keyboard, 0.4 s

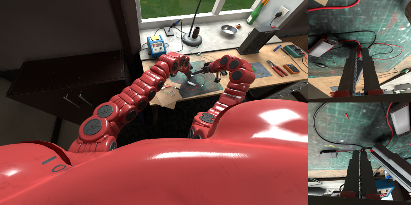R 292 571 525, -41 80 43, -87 -20 -45, 2. L 256 580 510, 50 82 29, -42 -6 90, 9. Camera 589, 0 89 45, 100 0 0

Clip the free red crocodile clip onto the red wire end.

R> f1 w3 x2 L> d1 f1 s4 x9
